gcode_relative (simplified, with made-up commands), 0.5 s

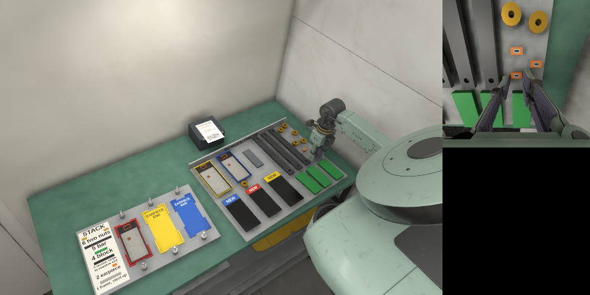R 583 -358 34, 0 0 -100, 4 -100 0, 25. Base. Camera 62 479 1021, 56 -39 -73, -53 -84 4

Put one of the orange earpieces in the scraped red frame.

G91 G1 X0.1 Y1.6 Z19.0 A0.0 B0.0 C0.0 S18.0
